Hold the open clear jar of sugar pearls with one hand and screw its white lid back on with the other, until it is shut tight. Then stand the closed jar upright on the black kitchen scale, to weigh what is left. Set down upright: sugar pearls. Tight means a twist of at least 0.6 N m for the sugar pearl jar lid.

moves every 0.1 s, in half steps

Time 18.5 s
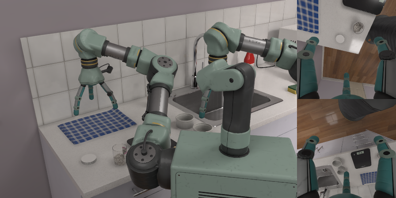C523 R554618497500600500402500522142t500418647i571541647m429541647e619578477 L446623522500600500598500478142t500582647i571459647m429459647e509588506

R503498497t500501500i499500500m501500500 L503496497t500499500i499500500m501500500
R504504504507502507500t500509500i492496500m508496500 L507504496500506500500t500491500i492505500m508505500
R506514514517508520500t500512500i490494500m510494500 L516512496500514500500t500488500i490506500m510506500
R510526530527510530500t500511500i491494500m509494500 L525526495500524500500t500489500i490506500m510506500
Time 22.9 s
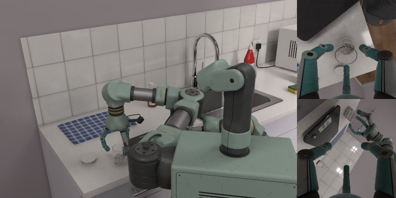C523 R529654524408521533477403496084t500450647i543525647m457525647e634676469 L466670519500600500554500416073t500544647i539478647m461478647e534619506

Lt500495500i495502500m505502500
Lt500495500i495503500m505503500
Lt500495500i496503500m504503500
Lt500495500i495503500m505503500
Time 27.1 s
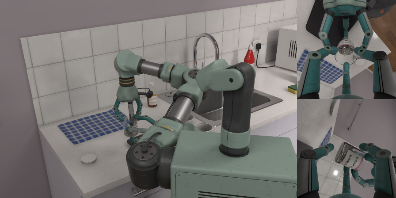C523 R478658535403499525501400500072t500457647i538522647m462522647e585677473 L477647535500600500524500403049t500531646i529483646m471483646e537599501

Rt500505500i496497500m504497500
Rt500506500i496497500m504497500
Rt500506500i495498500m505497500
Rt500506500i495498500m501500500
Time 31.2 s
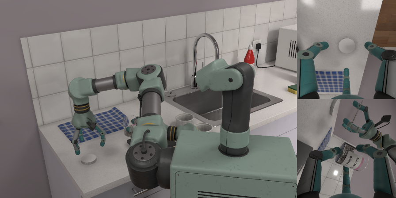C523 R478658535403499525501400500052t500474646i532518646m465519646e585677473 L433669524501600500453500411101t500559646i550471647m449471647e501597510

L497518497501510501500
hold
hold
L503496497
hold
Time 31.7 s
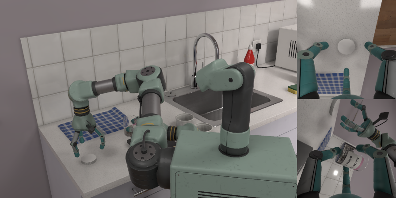C523 R478658535403499525501400500052t500474646i532518646m465519646e585677473 L432670524500600500451500413101t500559646i550471647m449471647e500598511

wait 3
L503496497
hold
hold
L504516496t500493500i497502500m504502500
L504536496
L506554494t500495500i496502500m504502500
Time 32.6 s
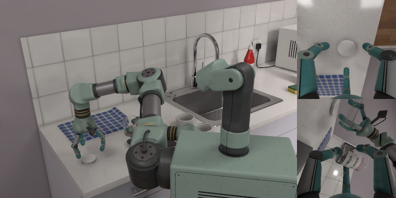C523 R478658535403499525501400500052t500474646i532518646m465519646e585677473 L433673524500600500451500413094t500553646i549472647m452472647e501600511

L504558496t500499500i496502500m504503500e501542510
L504550496i496502500m504503500
L501538496t500499500i496502500m504503500
L501522496t500496500i496503500m504502500
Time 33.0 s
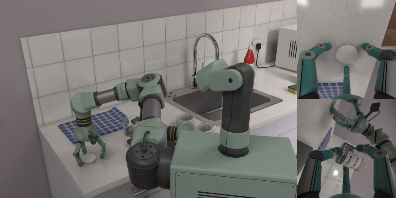C523 R478658535403499525501400500052t500474646i532518646m465519646e585678473 L433682524500600500451500413086t500552646i544474647m457475647e501606513

L500514497t500495500i496503500m504502500
Lt500495500i496503500m504502500
Lt500495500i496502500m504502500
Lt500495500i495502500m504502500
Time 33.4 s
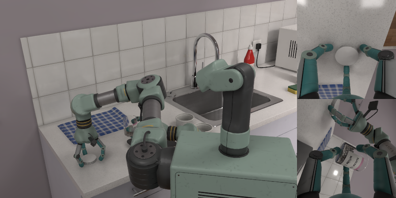C523 R478658535403499525501400500052t500474646i532518646m465519646e585678473 L433684524500600500451500413076t500545647i540477647m460477647e500607513

Lt500495500i495502500m504502500
Lt500495500i495503500m504502500
Lt500495500m504502500
Lt500495500i495503500m504502500
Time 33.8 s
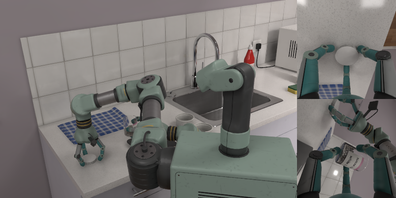C523 R478658535403499525501400500052t500474646i532518646m465519646e585678473 L433684524500600500451501413066t500539647i536479647m463479647e500607513

Lt500495500i495503500m504502500
Lt500495500i495503500m504503500
Lt500500501i495503500m501500500
Lt500501500i495503500
Li498501500
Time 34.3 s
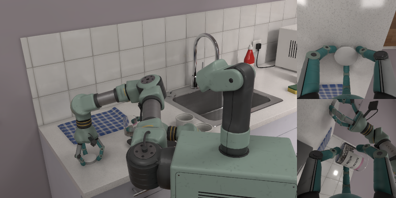C523 R478658535403499525501400500052t500474646i532518646m465519646e585678473 L433684524500600500451501413060t500536647i532482647m464479647e500607513

Lt500486496i486508495m515509496
Lt500474491i471517486m530517488
Lt500467485i462522477m540523479
Lt500469486i463521478
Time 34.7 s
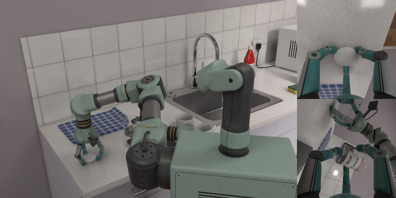C523 R478658535403499525501400500052t500474646i532518646m465519646e585678473 L433684524500600500451500413055t500533646i530483646m466479646e500607513

hold
Lm539524479
hold
L506486497500494500500
L507460499500482500500
L516426502500470500500
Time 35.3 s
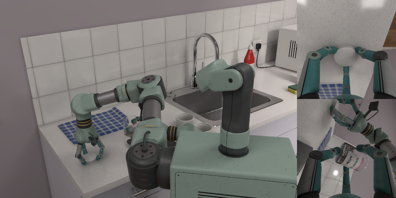C523 R478659535403499525501400500052t500474646i532518646m465519646e585678473 L433682524500600500454500411055t500533646i530483646m466479646e501607513

L525394503500458500500
L537374506500454500500
L547366507500450500500
L551364509500452500500e541436473
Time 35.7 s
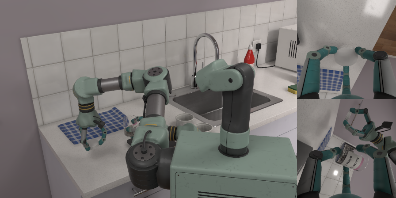C523 R478658535403499525501400500052t500474646i532518646m465519646e585678473 L438664525500600500477500403055t500533646i530483646m466479646e507598510

L552366510500450500500i463520479e540438472
L559368512500452500500
L571376515500450500500
L589396519499452499500
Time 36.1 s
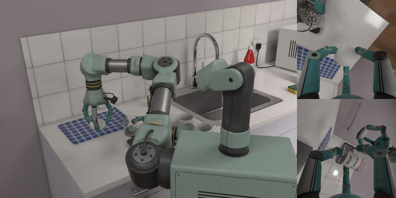C523 R478658535403499525501400499052t500474646i532518646m465519646e585677473 L447643528500600500504500400055t500532646i529483646m466479646e514588505

L607424523499450499500
L619452526499452499500
L619478526500452500500
L604492523500454500500e571536486
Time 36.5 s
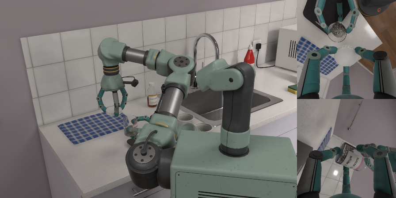C523 R478658535403499525501400500052t500474646i532518646m465519646e585677473 L465633532500600500532500405055t500532646i529483646m466480646e527588501

L585500518500458500500e554532489
L559500512501466499500
L535498504
hold
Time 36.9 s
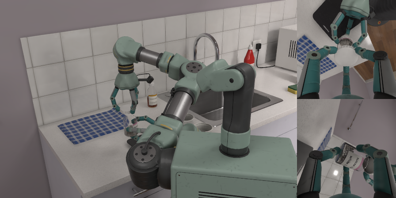C523 R478658535403499525501400500052t500474646i532518646m465519646e585678473 L477634535500600500551500414055t500532646i529483646m466480646e535592499

hold
Li463519479m540523479
hold
L503496497500500500500
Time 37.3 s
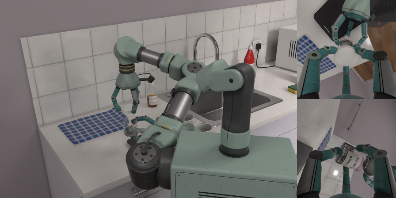C523 R478658535403499525501400500052t500474646i532518646m465519646e585677473 L477634535500600500551500414055t500532646i529482646m466479646e535592499

hold
hold
hold
L494510497499500484500
L487524498499500467500
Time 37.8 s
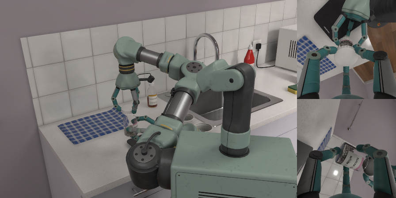C523 R479658535403499525501400500052t500474646i532518646m465519646e585678473 L477634535503600500551498414055t500532646i529482646m466479646e535592499

L480536500500500455500
L480538500500500452500
L487532498502500465500
L497522497500500480500
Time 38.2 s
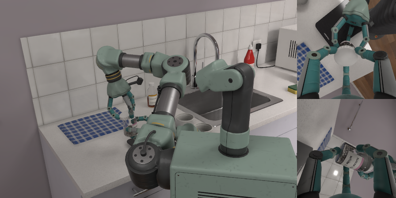C523 R478659535403499525500400500052t500474646i532518646m465519646e585677473 L475641535527596499549485414055t500532646i529482646m466479646e522587503

L507512496
L514504497500500497500
L516500496
L514498497500500500500
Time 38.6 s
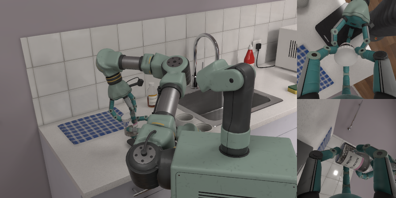C523 R479658535403499525501400500052t500474646i532518646m465519646e585678473 L477642535529596499549484414055t500532646i529482646m466479646e521588503

L511498497500500503500i462518479m539523479
L509498497501500507500
L509500497501500513500
L509502497500500520500
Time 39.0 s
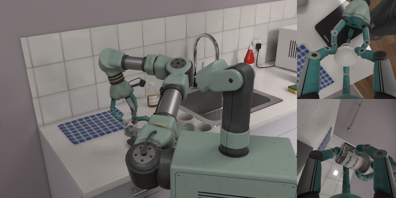C523 R478659535403499525501400500052t500474646i532517646m465519646e585678473 L477643535525597500550487414055t500532646i529481646m465479646e524589503

L509502497501500524500
L509504497500500525500
L506504497501500527500
L504504496501500527500
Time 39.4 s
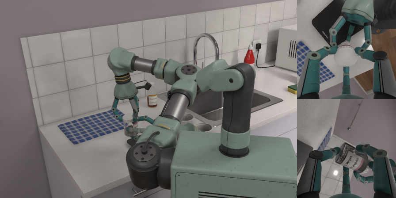C523 R478658535403499525501400500052t500474646i532517646m465519646e585678473 L478644535511599500551494414055t500532646i529481646m465479646e532595502

L501502496501500524500
L500502497500500520500
Lt500471487i463520480m540522479
hold
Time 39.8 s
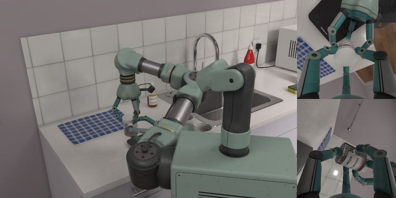C523 R478658535403499525501400500051t500474646i532517646m465519646e585677473 L478644535501600500551500414055t500532646i529482646m466479646e537601502

hold
hold
hold
hold
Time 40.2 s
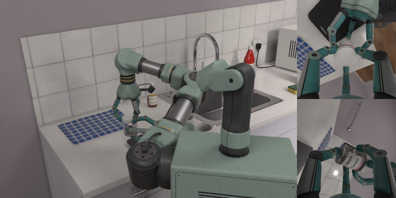C523 R478658535403499525500400500051t500475646i532517646m465519646e585677473 L478645535500600500552499414055t500532646i529482646m466479646e537601502

Rt500512496i483491495m518491495 L501502496
Rt500521491i472485488m530484488 L500504497501500501500
Rt500529485i463480480m539479480
Rt500529484i463481479 L500502497
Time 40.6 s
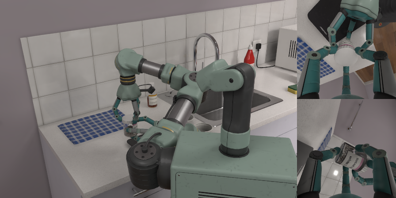C523 R478659535403500525500400500049t500475646i531515646m466517646e585677473 L478645535500600500552499414055t500532646i529482646m466479646e537602502

Rt500529484i463482479
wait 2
L500500497501534501500e501488496
L499500496501572501500
L499500496501610501500
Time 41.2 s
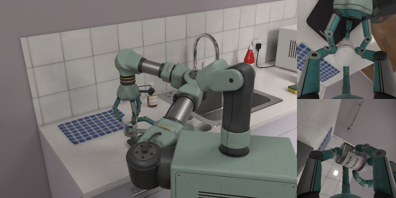C523 R478659535403500525500400500049t500475646i531515646m466516646e585678473 L477645535500600500539500408055t500532646i529482646m466479646e537600501

L499500493501630501500
L497500494501642501500i462518480m541522478e493444482
Rm539482480 L499500496501646501500
L497500497501648501500m540522479
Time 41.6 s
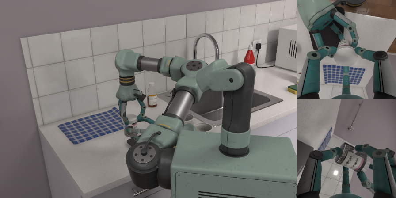C523 R478659535403500525500400500049t500475645i531516646m466516646e585677473 L477645535500600500466500406055t500532646i529482646m466479646e537590498

L497500497501648501500e480440480
L499500499500648500500
L499500499500646500500
L499502499501646499500e468442479
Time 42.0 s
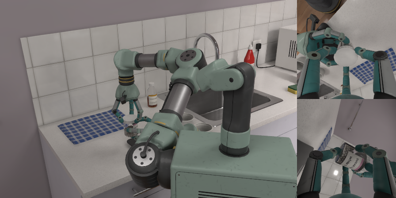C523 R478659535403499525500400500049t500475645i531516646m466516646e585677473 L476645535500600499408500461055t500532646i529481646m466479646e533580494

L500502500501646499500
L500502500501648499500
L501502501501648501500e455444477
L501502501501648501500
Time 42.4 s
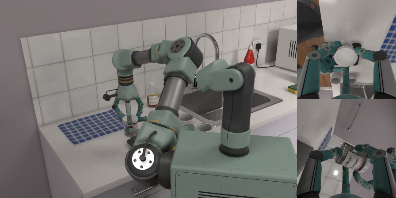C523 R478659535403499525501400500049t500475645i531515646m466516646e585678473 L476645535500600500413500549055t500532646i529481646m466479646e527570490

L503502500501648501500
L503502500500648500500
Rm539483480 L504502501500648500500
L506502500500648500500t499472488i463519480m541521479e463480491
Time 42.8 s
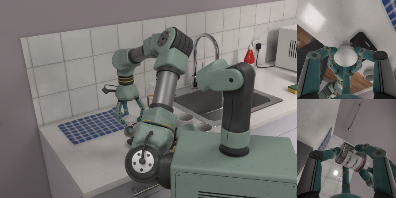C523 R478659535403499525501400500048t500475645i531515646m466516646e585678473 L476645536500600500477500597055t500532646i529481646m465479646e519561485

L506502500500646500500e482494498
L506502497500636500500e499506507
L506502497500624500500e500508508
L504502496500608500500e500506508
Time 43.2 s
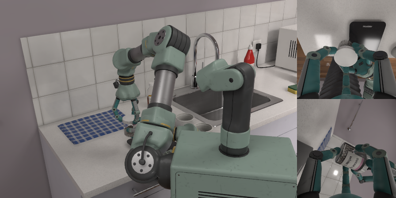C523 R478659535403499525501400500048t500475645i531515646m466517646e585678473 L477645537501600500550500587055t500532646i529481646m466479646e517560484

L503502494501594501500e501508507
L503502494500580503500e501508507
L503502494500572503500i464521480m542519478e503510509
L503502494499568501500e500508508
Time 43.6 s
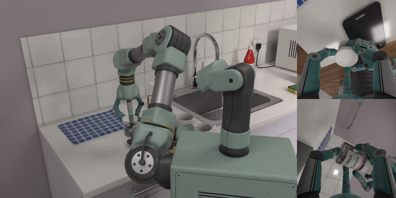C523 R478659535403499526501400499049t500475645i533514646m468517645e585678473 L477645537500600501582500557055t500531645i525478646m461482646e517560484

Ri460483478m537483482 L503502494499564501500t499472488i469524481m546515478e501510510
L503502494499554501500
Ri458484477m535482483 L503504494499542501500t499473488i472527482m549513478
R501496496500500500500 L501496496500492500500t499473488m549512477e497504506
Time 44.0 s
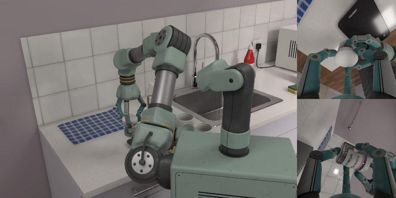C523 R478659535404499527501400500049t500475645i534514647m469517644e585678473 L477645537500600501594499535056t500531645i523477645m460483646e517560484

L500496497500482500500t499473488i473529481m550511477e500506508
hold
Ri457484476 Lt499473489i470527481
Lt499473489
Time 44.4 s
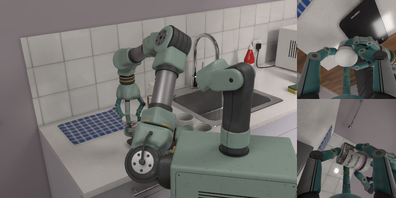C523 R478659535404499528501400500048t500476645i533515647m468518644e585679472 L477645537501600501589499545055t500531645i527479646m463479646e517560484

Rt500520491i469486486m526486491 Lt499474489i468526480m547515477
R506494494t500506498i490496498m508496499 L501496496t499474489i468527480
R511494492t500499500i501500500m500500501 L501494496t499474489m547514477
R527494487t500498500i501501500m499501500 L501488496t499474489m547516476
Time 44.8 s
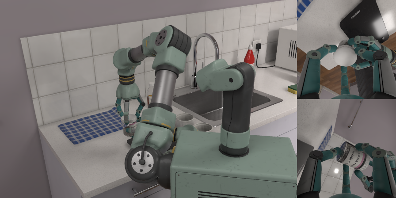C523 R479659535404499528501400500050t500475645i534515647m467517645e585679472 L477645537500600501590499544055t500531645i535486647m473472644e517560484

R545496483t500496500i503503500m498502500 L507486499t499474489i461521478m541522477
R575496474t500495500i504503500m497503500 L520486506t499475489i455515477m534527479
R602496464t500482501i510508500m489507501 L534492514t499475489i452512477m531530480
R615492451t500474501i515512499m482511501 L558500527t499474489i452511477m529530480
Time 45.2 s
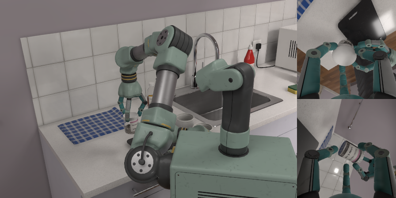C523 R491658531404499527501400500071t500462646i541521647m460523646e595682471 L480644538500600501590499543055t500531645i537488647m476472644e519560484

R616488441i510509499m486509501 L576512537t499474489i452511477m528529482
R614486433t500488500m494504500 L593528546
R609484431m501500500 L594544547
R601484434 L573562537499500501500
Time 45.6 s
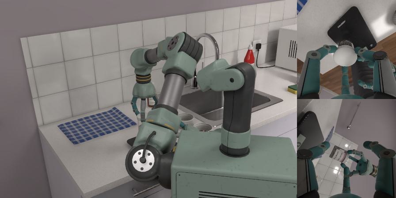C523 R510656521404499527501400500096t500445647i549528646m451529646e613688466 L494649546500600500590500543055t500531645i532483647m469476645e526566486

R589484443 L548572523i458515478m536526480
R571488452e571508472 L523572509
R553490462 L508562503
R531494475i499500500 L501546499
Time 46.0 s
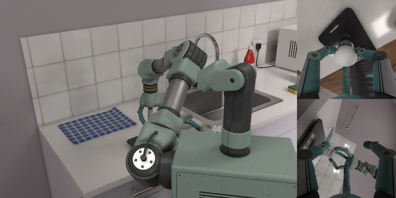C523 R521655514404499527501400500095t500445647i549528646m452528646e625690460 L498661548499600499590501543055t500531645i529481646m466478646e530573491

L500534497
L499522496
L500514497
L500506497
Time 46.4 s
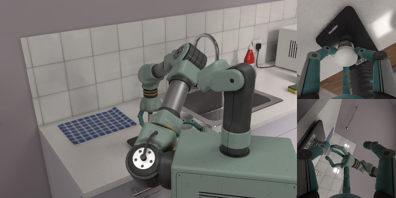C523 R522655513404499527501400500095t500445647i548528646m452528646e627690460 L498665548500600500590500543055t500531645i529481646m465478646e530576492

hold
hold
hold
Lm540523478
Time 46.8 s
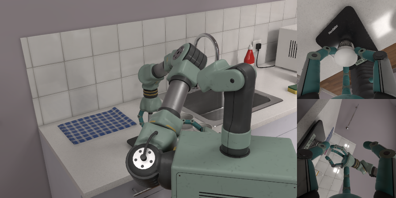C523 R522655513404499527501400500095t500445647i548528646m452528646e627690459 L498665548499600500590501543055t500531645i529480646m465478646e530576492

R499496499
R497498500
hold
hold
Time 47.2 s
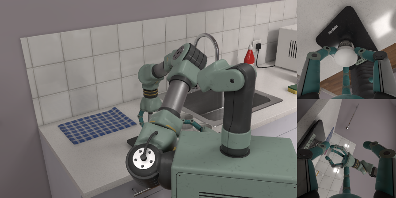C523 R522655513404499527501400500095t500445647i548528646m452528646e627690460 L498665548499600500590501543055t500531645i529480646m465478646e530576492

hold
Lt499476490i464518480m539522480
L500502497t500488496i481509493m521511494
L500504497t500501500i500500501m500500501
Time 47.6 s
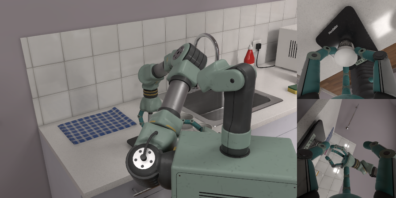C523 R522655513404499527501400500095t500445647i548528646m452528646e627690460 L498665548499600500590501543056t500532645i529480646m465478646e530576492

L500502497t500502500i501499500m499500500
L500500497t500502500i502499500m498499500
L500490497t500503500i502498500m498499500
L500472497t500511501i508496500m493497500
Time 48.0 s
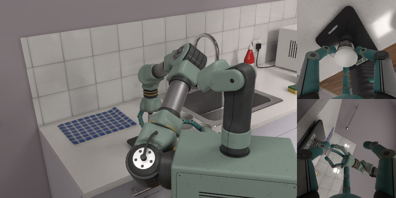C523 R522655513404499527501400500095t500445647i548528646m452528646e627690460 L498665548500600500590501543063t500535646i532479647m462476647e530576492

L499444496t500519501i516493500m486493500
L497416491t500525501i521490500m480490500
L489394477m487493500
L479382462m495498500
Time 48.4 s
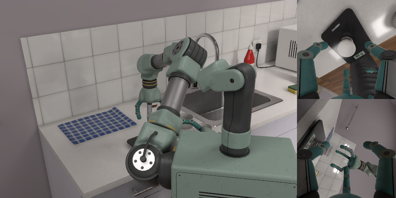C523 R522655513404499527501400500095t500445647i548528646m452528646e627690460 L497652547500600500590500543109t500561647i552469647m444467647e530570488

L472390452m501501500
L472410452i501500500
L479444465
hold
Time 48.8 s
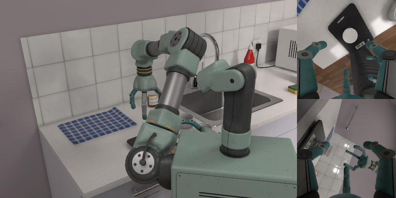C523 R522655513404499527501400500095t500445647i548528646m452528646e627690460 L493638540500600500590500543110t500562647i554468647m445468647e528561481

hold
hold
hold
hold
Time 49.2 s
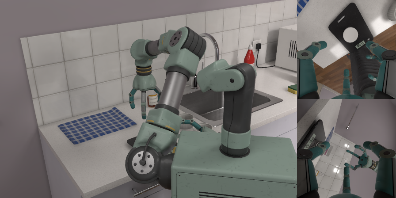C523 R522655513404499527501400500095t500445647i548528646m452528646e627690460 L493638540500600500590500543110t500562647i554468647m445468647e527561480

hold
hold
hold
L500498497
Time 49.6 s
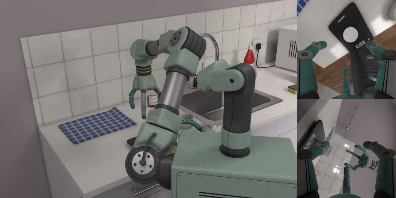C523 R522655513404499527501400500095t500445647i548528646m452528646e627690460 L493638540500600500590500543110t500562647i554468647m445468647e527561480

hold
